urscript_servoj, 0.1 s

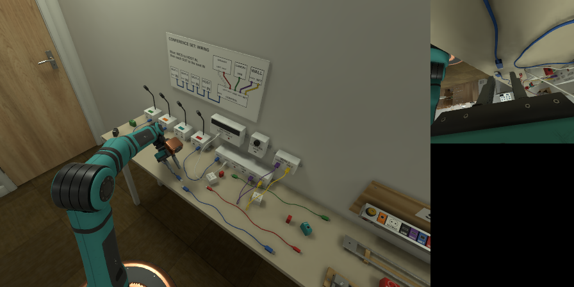R joints -44 10 107 -34 96 137, 550 292 55, 5 -73 -68, 100 7 0, 33. Base. Camera 180 -367 880, 53 54 -65, 74 -67 5
servoj([-0.7604, 0.1730, 1.8650, -0.6013, 1.6757, 2.3852])
rq_move(179)
set_base([0.000, 0.000, 0.0000])

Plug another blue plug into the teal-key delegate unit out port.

servoj([-0.7546, 0.1734, 1.8735, -0.5993, 1.6711, 2.3916])
set_base([0.000, 0.000, -0.0004])
